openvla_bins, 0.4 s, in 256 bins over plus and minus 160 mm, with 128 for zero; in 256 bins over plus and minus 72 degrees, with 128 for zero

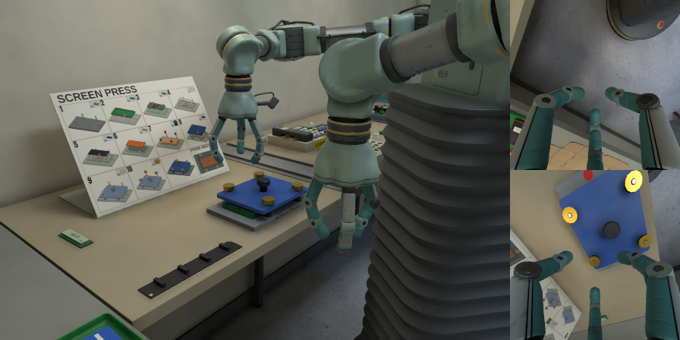R -39 -36 987, -1 94 33, -9 33 -94, 75, tips 0 -46 147, 39 23 147, -39 22 147. L 129 97 641, 0 94 34, 90 -15 42, 36, tips 0 26 146, 23 -13 147, -23 -13 147. Base. Camera 1229, 0 -94 -34

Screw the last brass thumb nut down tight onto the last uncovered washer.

150 105 130 129 116 123 135 128 128 128 128 128 128 128 128 128 128 128 128 128 128 128 66 128 128 128 128 128 128 128 128 128 128 128 128
